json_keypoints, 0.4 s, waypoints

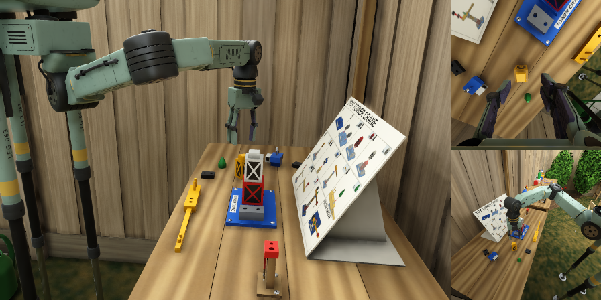R 648 205 877, -2 1 -100, -71 -70 1, 56. Base. Camera 903 -800 1173, -28 91 -31, 95 30 1
{"arm": {"points": [650.6, 204.3, 997.0, 674.8, 231.7, 876.6, 620.9, 178.1, 877.5]}, "base": [0.0, 0.0, 0.000]}

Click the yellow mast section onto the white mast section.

{"arm": {"points": [654.0, 218.5, 973.0, 679.3, 246.5, 852.9, 627.3, 191.2, 853.0]}}
